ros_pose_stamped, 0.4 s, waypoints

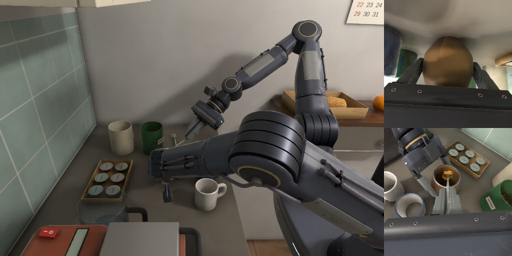R 453 -266 150, 68 40 -61, 64 -74 22, 7. L 521 -215 50, 0 -76 -65, 100 0 0, 90. Camera 479 435 563, -5 -88 -48, -100 3 3
right_pose: {position: {x: 0.4529, y: -0.2661, z: 0.1503}, orientation: {x: -0.823, y: -0.357, z: -0.438, w: 0.055}}
right_gripper: {position: 0.0070}
left_pose: {position: {x: 0.5206, y: -0.2149, z: 0.0502}, orientation: {x: 0.643, y: 0.640, z: -0.298, w: 0.297}}
left_gripper: {position: 0.0905}

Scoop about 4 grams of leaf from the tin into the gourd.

right_pose: {position: {x: 0.4630, y: -0.2635, z: 0.1576}, orientation: {x: -0.802, y: -0.479, z: -0.357, w: -0.005}}
right_gripper: {position: 0.0005}
left_pose: {position: {x: 0.5206, y: -0.2151, z: 0.0502}, orientation: {x: 0.643, y: 0.640, z: -0.298, w: 0.297}}
left_gripper: {position: 0.0826}
